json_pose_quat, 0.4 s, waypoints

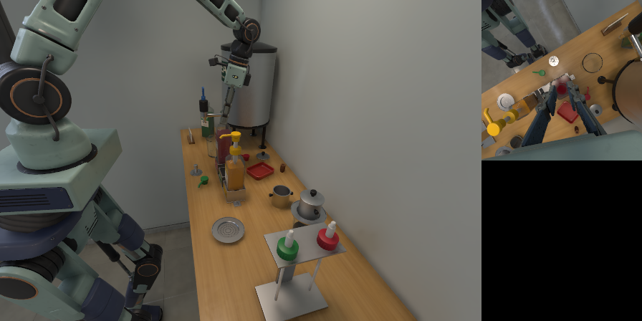R 429 273 231, -23 3 -97, 11 99 0, 26. Base. Camera 380 -491 510, 13 85 -52, 99 -13 4
{"arm": {"position": [0.429, 0.273, 0.231], "rotation": [0.118, -0.056, -0.991, -0.007], "gripper": 0.026}, "base": [0.000, 0.000, 0.000]}

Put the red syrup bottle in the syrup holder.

{"arm": {"position": [0.430, 0.273, 0.210], "gripper": 0.012}}
